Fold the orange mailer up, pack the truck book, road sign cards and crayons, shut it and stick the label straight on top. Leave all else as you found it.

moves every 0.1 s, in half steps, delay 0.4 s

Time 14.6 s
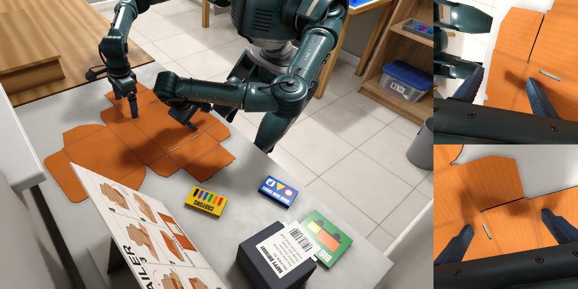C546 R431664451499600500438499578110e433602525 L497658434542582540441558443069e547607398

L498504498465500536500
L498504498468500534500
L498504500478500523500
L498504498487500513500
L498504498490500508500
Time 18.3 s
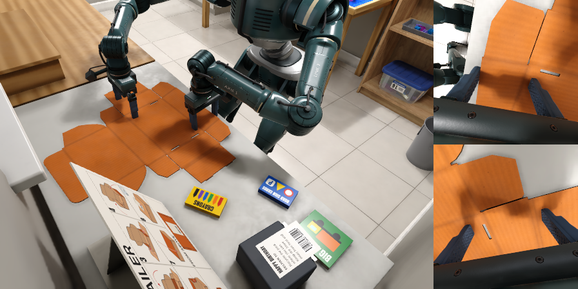C546 R431664451499600500437499578110e433602525 L498663436508599508428511432077e560623398

L490500492530500469500e461468507
L490504490525498474500e463478510
L490508494515498484500e479486507
L493512495e493498504
L495514497500498500500
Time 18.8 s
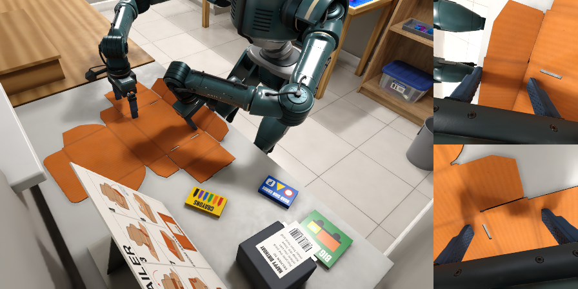C546 R431664451499600500438499578110e433602525 L497659434534588532436547440071e552614397

hold
hold
L501498504495498503525e508486492
L506488511490500510500e518468482
L507500513477508527500e532468477
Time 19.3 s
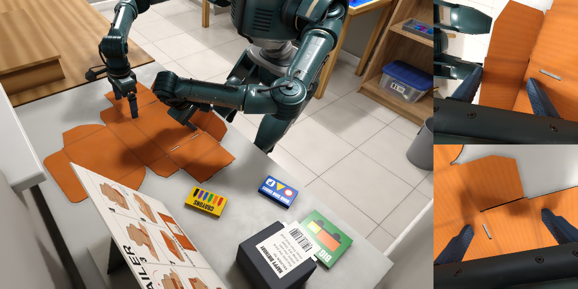C546 R431664451499600500438499578110e433602525 L496658434542582540440558444070e547610398

L502522510464514543500
L500534510460518550500
L501530512458518552500e538506488
L495514507456518551500e527506492
L487496499457516544497e509496496
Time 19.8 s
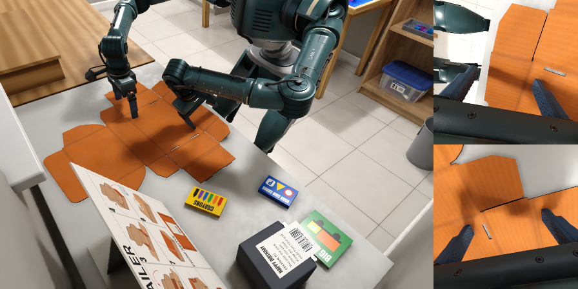C546 R431664451499600500438499578110e433602525 L498658436530592527431540440093e551605395

L484490491473508526500
L484488485493498508490
L484480481505492497500
L485468479509490494487
L479466472510490492500
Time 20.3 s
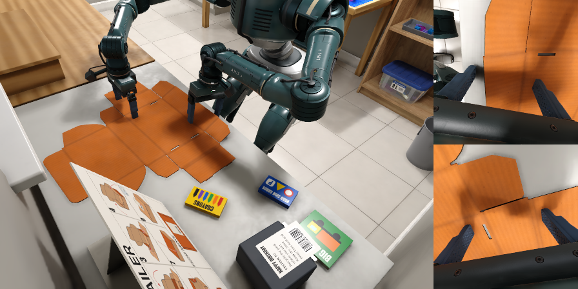C546 R431664451499600500438499578110e433602525 L497661438487598487416482448092e558605392

L474472467510488492484
L472482465510486492500
L470490466510486492483
L468502464510486492500
L468512464508488492500
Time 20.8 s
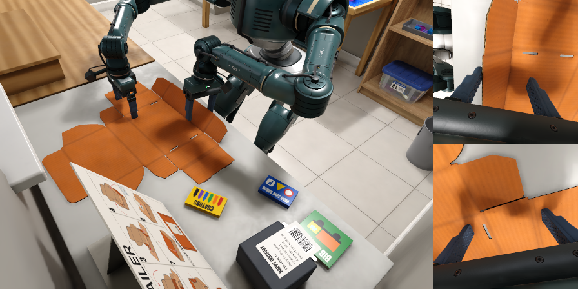C546 R431664450499600500439499579110e433602525 L493654432492599492420488441066e558601392

L468522466505492495500
L468532468e483506508
L473544471e487510507
L478548476
L487542487
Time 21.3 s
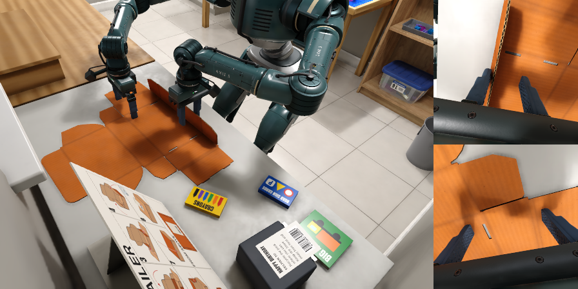C546 R431664450499600500439499579110e433602525 L486653424500600500427500431045e555601393

L494534491
L510502506
R507518505 L528466525496500501504
R522486505500492498500 L541438538
R541450509500488498460 L549428538
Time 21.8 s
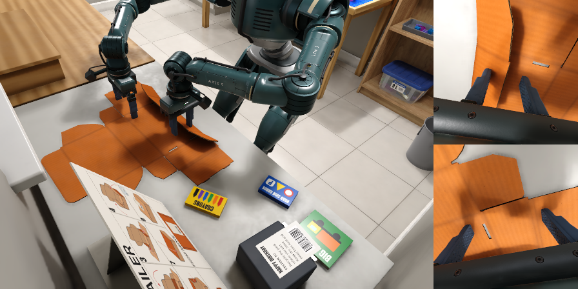C546 R431664450498600500439499579110e433602525 L481658419501600501427501431046e552602394

R544422515500502498460e491462514 L566446512500506500500e551470479
R542428525500524498460 L582472484500514500500
R535452539500552500460 L591490466500518500500
R532470550502574500460 L586496463500518498500
R529482555502582498500 L554498476502512498500
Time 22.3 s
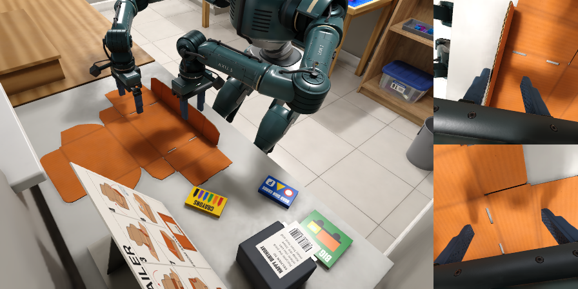C546 R437657452499600500436500576105e432601526 L491645426500600500427500432050e556598392

R524488554500584498500e491496545 L519500492
R522488553502586498500e492492547
R524486552502586498500
R526486554502584500500
R524490552502578500500
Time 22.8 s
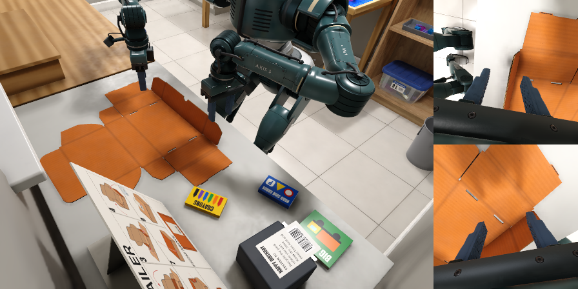C546 R446647464499600500489500599060e430596536 L509643419500600500419500442050e577596387

R515494531500550500500
R506498511
hold
hold
hold
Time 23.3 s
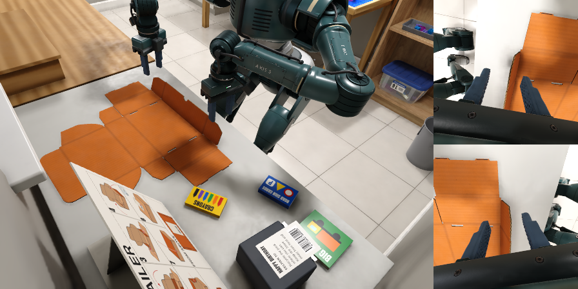C546 R452643478499600500560500580051e428595547 L509643419500600501419501442050e577595387

hold
hold
L502500502
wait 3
R500522498500506500497 L495518487
R499540496500512498497 L489536476
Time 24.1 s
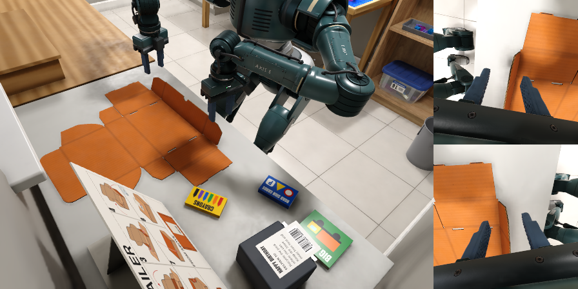C546 R452643478499600500562500578051e428595549 L509643419500600501419501442050e577595387

R501548494502514498500 L491548479500498500500
R501544494500514500500 L497548495498494500500
R502528498 L500532500
L500510500500498500500
hold
